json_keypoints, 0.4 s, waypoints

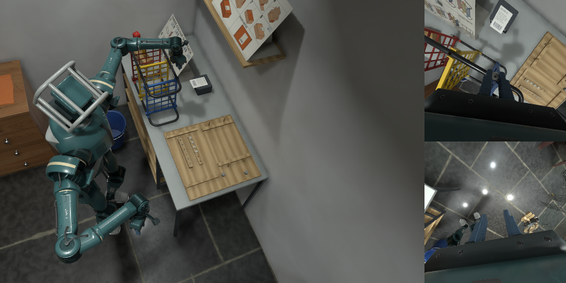R 367 -345 366, 3 -27 -96, -16 -95 26, 36. L 363 639 391, 9 16 -98, 76 -65 -3, 15. Base. Camera 537 -702 1854, 6 51 -86, 98 13 14
{"right": {"points": [364.0, -313.0, 481.5, 371.8, -318.0, 358.6, 363.0, -371.7, 373.1]}, "left": {"points": [351.9, 620.1, 508.5, 376.5, 627.6, 390.0, 350.0, 650.1, 391.1]}, "base": [0.0, 0.0, 0.000]}

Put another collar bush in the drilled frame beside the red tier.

{"left": {"points": [216.9, 684.4, 520.2, 234.1, 695.7, 401.6, 217.8, 707.4, 402.0]}, "base": [0.0, 0.1, 0.000]}
